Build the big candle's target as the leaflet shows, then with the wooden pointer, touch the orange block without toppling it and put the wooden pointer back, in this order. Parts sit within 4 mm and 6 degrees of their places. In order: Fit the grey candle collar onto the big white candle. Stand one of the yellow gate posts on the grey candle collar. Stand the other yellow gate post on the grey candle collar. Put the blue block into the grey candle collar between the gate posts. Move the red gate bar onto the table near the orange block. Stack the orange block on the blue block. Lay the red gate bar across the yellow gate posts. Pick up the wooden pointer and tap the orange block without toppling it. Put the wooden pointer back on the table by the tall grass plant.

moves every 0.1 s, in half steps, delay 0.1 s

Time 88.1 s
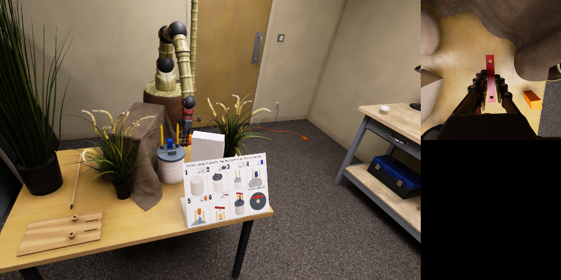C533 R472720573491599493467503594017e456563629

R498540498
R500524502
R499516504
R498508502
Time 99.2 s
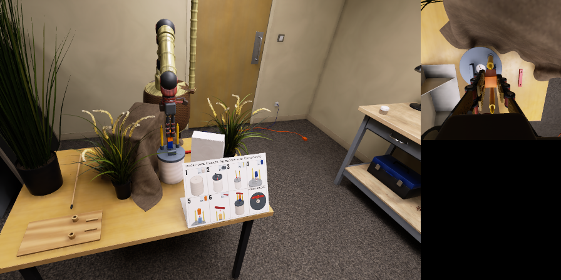C533 R457667521500600500470500595025e440557617

R496496503
R496498503
R498500502
R498502502
hold
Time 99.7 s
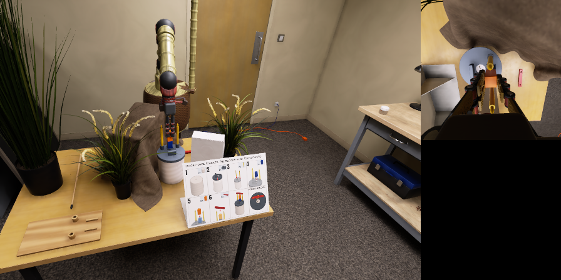C533 R457667521500600500470500595025e440557617

hold
hold
R498498504
R498496504500500500519
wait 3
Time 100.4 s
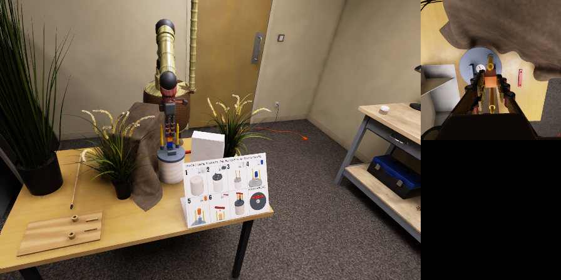C533 R457667521500600500470500595025e440557617

hold
hold
hold
hold
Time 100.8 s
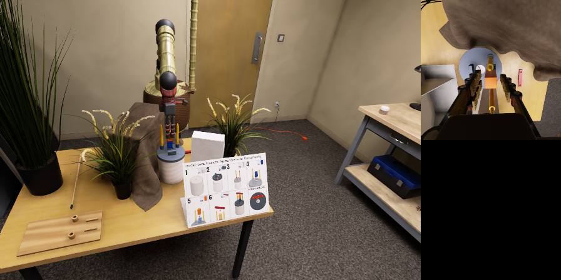C533 R456667521500600500470500595044e440557617

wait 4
R498496504
R498494504
hold
hold
hold
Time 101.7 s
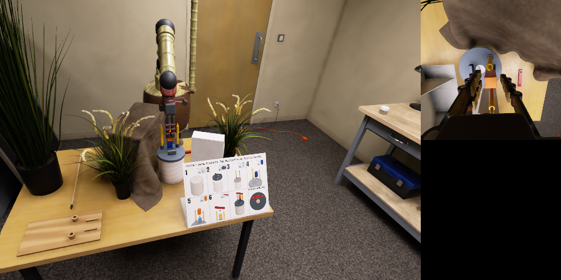C533 R456666521500600500470500595044e440557617

R499476504
R498452504
R497422508
R494410515500500500497
R492416533
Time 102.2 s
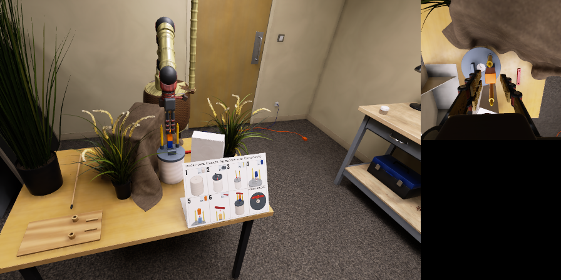C533 R456659521500600500470500595044e439553620

R487440553500500500494
R486480575
R489516587500500500492
R495550590
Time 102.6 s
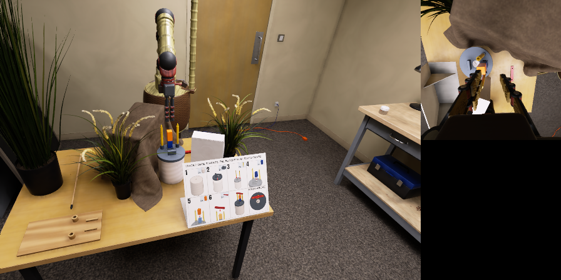C533 R455647531500600499470501595041e437544630

R500566583
R505578573
R508582567502500500497
R512584562
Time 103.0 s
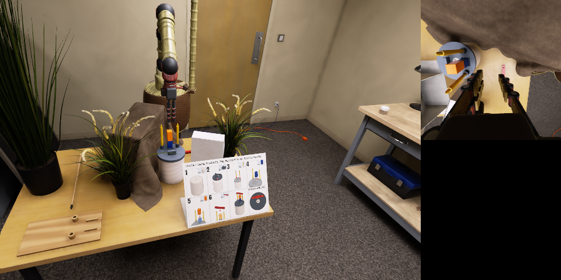C533 R455660548500600499470501595036e437540639

R517588557
R520590551
R522592547
R525594541
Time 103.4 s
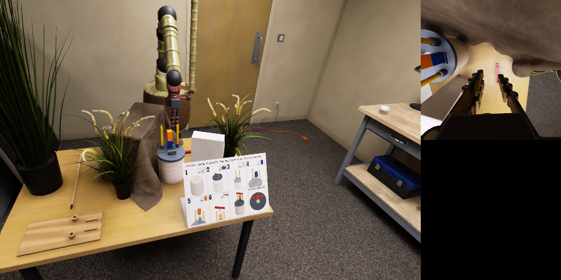C533 R459679559499600500470500595033e440543638

R525596538
R526598532
R527596526
R526594519498502498500
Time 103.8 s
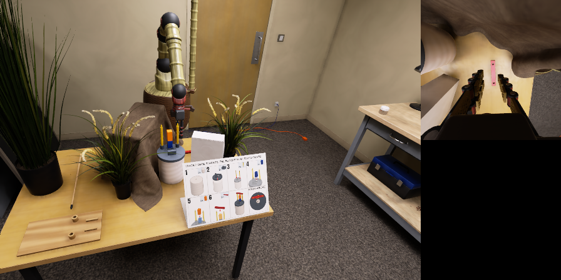C533 R464697566499600501470499595033e445551633

R524586517
R519566512
R511544507
R506520503
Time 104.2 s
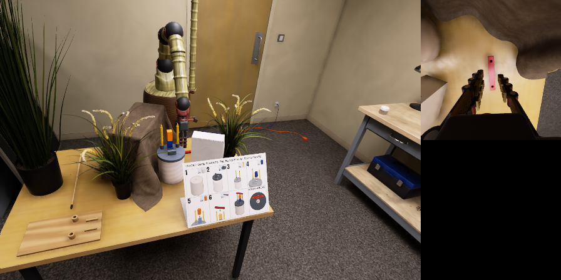C533 R469716569500600500471499596033e450561625

hold
hold
hold
R499512506500498500500
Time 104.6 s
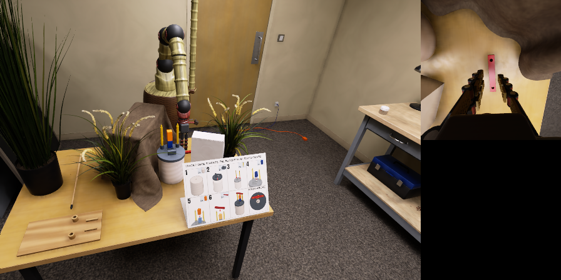C533 R471721570500600500471500596033e451563624

R501528506
R501542508500498500500
R501542504500498500500
R499534506
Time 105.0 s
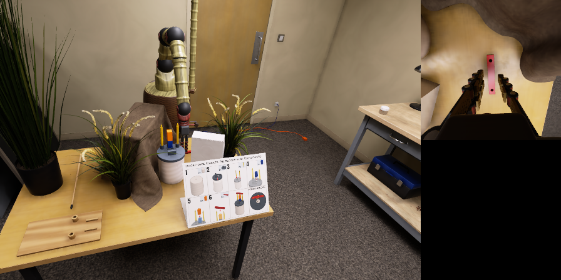C533 R471726570500600500470500595033e453567622

R499520504
R500508502
hold
hold
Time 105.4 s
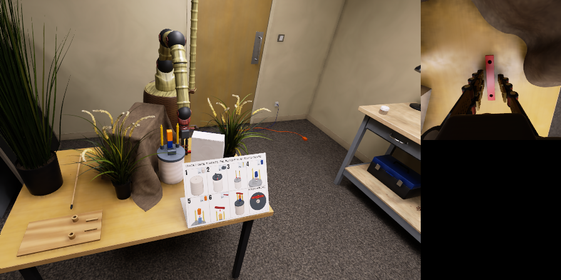C533 R471732571500600501469499595033e454571620

R498498502498500500475
hold
hold
hold
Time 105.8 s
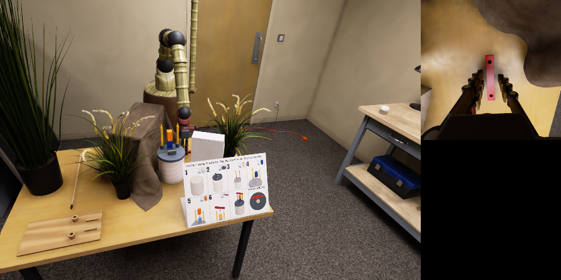C533 R471732571500600500469500595033e454571620

hold
hold
hold
hold
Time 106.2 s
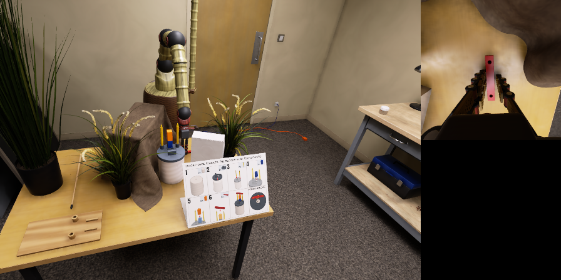C533 R471732571500600500469500595019e454571620

hold
hold
hold
hold
R500478502
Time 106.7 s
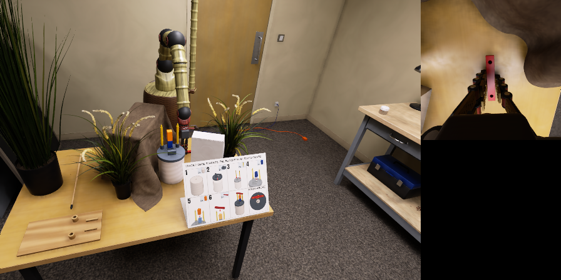C533 R471732571500600500469500595017e454571620

R498456502
R498432500
R494420499
R491402493
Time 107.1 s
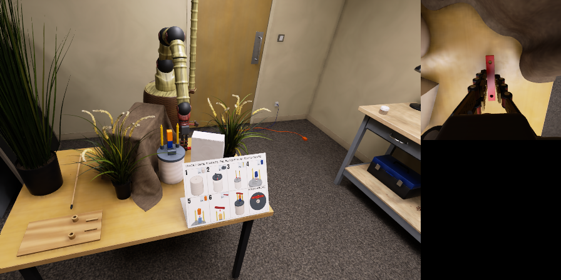C533 R471723571500600499469501595017e452566623

R485392490
R482386484
R480388479
R479390471502500500500
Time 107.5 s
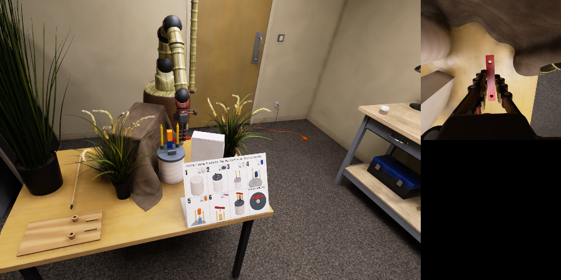C533 R468701568500600499469501595017e447553632

R480392469
R480394463
R483394458
R484396452
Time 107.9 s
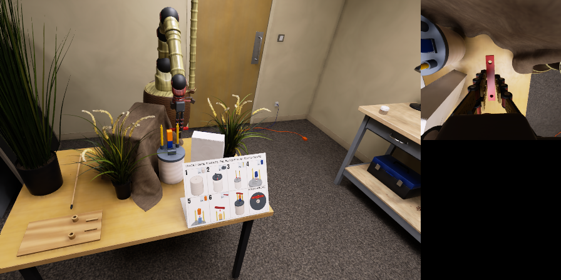C533 R464680561500600500469501595017e442544639

R485398448
R487404442
R488408434
R493414429
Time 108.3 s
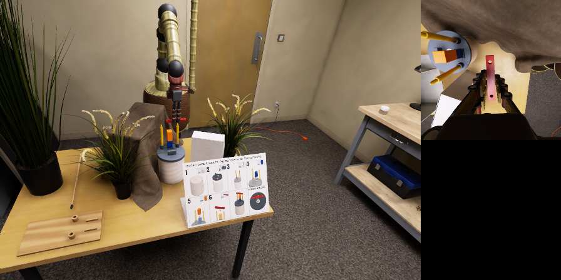C533 R461660549500600500469500595017e439540640

R494420423
R497432415
R498444407
R496470403
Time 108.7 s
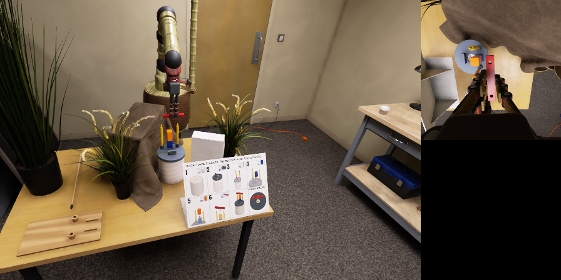C533 R460645532500600500469500595017e439542632

R494494408498502500500
R492514433
R491520459
R494514485
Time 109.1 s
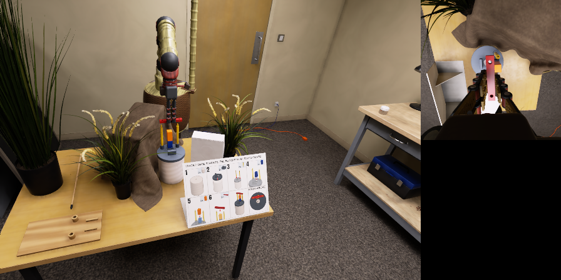C533 R459644515500600501470499595017e440553618

R496502498
hold
hold
hold
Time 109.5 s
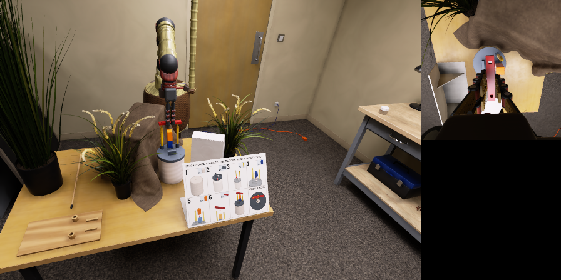C533 R458646514500600500470500595017e440555616

hold
hold
R498496504
hold
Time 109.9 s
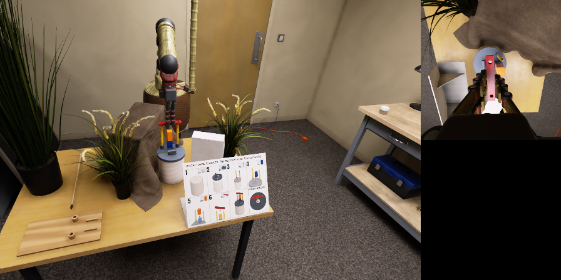C533 R459646513500600500470500595017e440555616

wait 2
R496500518
R492500533
R489504541
R489504537
